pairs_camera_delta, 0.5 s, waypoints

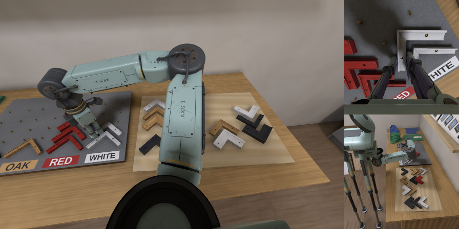R -321 73 571, 0 65 76, 79 47 -40, 23. Base. Head -8 50. Camera 525, 0 -64 -77

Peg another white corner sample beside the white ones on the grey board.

position x=+0 y=-9 z=-11 rotation rx=+0.0 ry=+0.2 rz=+0.5 | base forward=+0 left=+0 turn_left=+0.0 | head pan=+0.1 tilt=+0.0
